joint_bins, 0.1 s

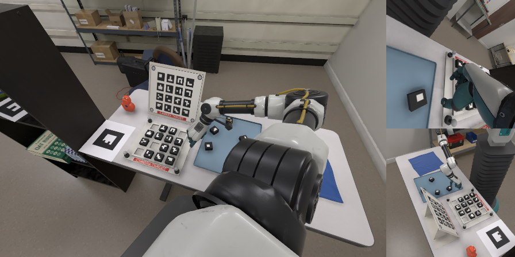R joints -26 74 108 100 -52 -88, 305 -409 80, 17 -10 -98, 8 99 -8, 36, tips 15 12 124, 15 82 125, 6 44 74, -10 40 66, -22 39 59. Torso joints 415. Base. Head -50 51. Camera 42 -64 732, 40 -48 -78, -77 -64 0

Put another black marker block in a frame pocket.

141 118 116 124 93 97 96 128 128 128 128 128 128 128 128 128 128 128 128 128 128 128 128 128 128 128 128 128
